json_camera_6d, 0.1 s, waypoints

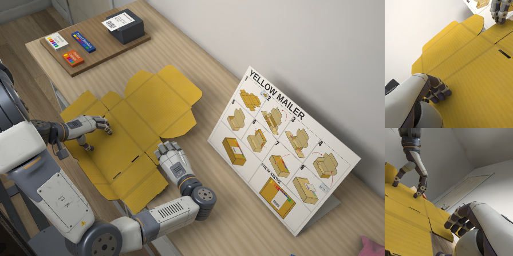R -84 98 1215, -22 -15 96, -51 -82 -24, 42, tips 15 19 124, 21 75 125, 4 76 125, -12 76 122, -27 78 109. L -311 39 1305, 30 43 85, -71 69 -10, 63, tips 15 -9 125, 21 -87 125, 4 -86 125, -12 -87 122, -28 -89 109. Base. Camera 1907, 0 -64 -77
{"right": {"position": [-0.084, 0.098, 1.215], "rotation": [-0.830, 0.548, -0.101, -0.513, -0.823, -0.243], "gripper": 0.042, "thumb": [0.015, 0.019, 0.124], "index": [0.021, 0.075, 0.125], "middle": [0.004, 0.076, 0.125], "ring": [-0.012, 0.076, 0.122], "little": [-0.027, 0.078, 0.109]}, "left": {"position": [-0.311, 0.039, 1.305], "rotation": [0.634, 0.579, -0.513, -0.713, 0.694, -0.099], "gripper": 0.063, "thumb": [0.015, -0.009, 0.125], "index": [0.021, -0.087, 0.125], "middle": [0.004, -0.086, 0.125], "ring": [-0.012, -0.087, 0.122], "little": [-0.028, -0.089, 0.109]}, "base": [0.000, 0.000, 0.000]}

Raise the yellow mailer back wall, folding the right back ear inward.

{"right": {"position": [-0.095, 0.086, 1.230], "rotation": [-0.836, 0.536, -0.121, -0.505, -0.836, -0.217], "gripper": 0.042, "thumb": [0.015, 0.018, 0.124], "index": [0.021, 0.075, 0.126], "middle": [0.004, 0.076, 0.125], "ring": [-0.012, 0.076, 0.122], "little": [-0.027, 0.078, 0.109]}, "left": {"position": [-0.312, 0.045, 1.318], "rotation": [0.635, 0.582, -0.508, -0.713, 0.695, -0.093], "gripper": 0.068, "thumb": [0.014, -0.005, 0.125], "index": [0.021, -0.087, 0.126], "middle": [0.004, -0.088, 0.127], "ring": [-0.012, -0.087, 0.122], "little": [-0.027, -0.089, 0.109]}, "base": [0.000, 0.001, 0.000]}
